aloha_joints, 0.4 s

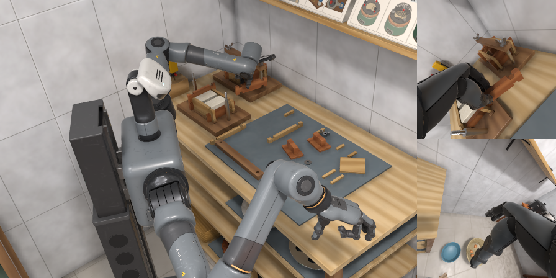R joints 8 74 32 123 72 -103 34, 463 -443 286, 1 -1 -100, 98 -20 1, 96, tips 17 -13 122, 29 106 123, 6 107 125, -13 40 67. L joints 96 106 -103 117 72 -99 125, 463 533 151, -2 2 -100, 16 -99 -2, 6, tips 16 -35 123, 25 -59 124, 6 -58 125, -14 -43 56. Torso joints 542. Base. Camera 122 -1146 1163, 7 80 -60, 98 -17 -12
[1.679, 1.855, -1.799, 2.036, 1.259, -1.734, 2.188, 0.07, 0.016, -0.035, 0.123, 0.025, -0.059, 0.124, 0.006, -0.058, 0.125, -0.014, -0.043, 0.056, 0.142, 1.296, 0.563, 2.149, 1.253, -1.796, 0.589, 1.00, 0.017, -0.013, 0.122, 0.029, 0.106, 0.123, 0.006, 0.107, 0.125, -0.013, 0.040, 0.067, 0.542, 0.000, 0.000, 0.000]

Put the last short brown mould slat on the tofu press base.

[1.754, 2.146, -1.789, 2.282, 1.309, -1.937, 2.296, 0.00, 0.018, -0.054, 0.117, 0.024, -0.050, 0.121, 0.006, -0.048, 0.120, -0.014, -0.043, 0.056, 0.146, 1.300, 0.561, 2.146, 1.255, -1.797, 0.589, 1.00, 0.017, -0.013, 0.122, 0.029, 0.106, 0.124, 0.006, 0.107, 0.125, -0.013, 0.040, 0.067, 0.541, 0.000, 0.000, 0.000]
